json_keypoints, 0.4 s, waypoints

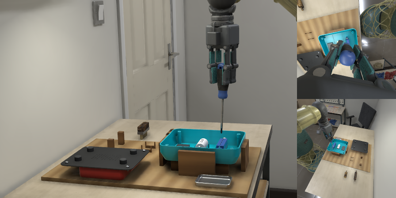R 538 -2 1111, 0 0 -100, -86 52 0, 31. Base. Camera 394 1362 1339, 25 -95 -20, -97 -25 -4
{"arm": {"points": [538.0, -2.0, 1231.3, 559.9, -14.7, 1111.3, 516.4, 11.5, 1111.3]}, "base": [0.0, 0.0, 0.000]}

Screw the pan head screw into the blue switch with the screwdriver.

{"arm": {"points": [538.8, -2.1, 1232.9, 548.1, 2.0, 1112.9, 529.0, -5.0, 1112.9]}, "base": [0.0, 0.1, 0.000]}
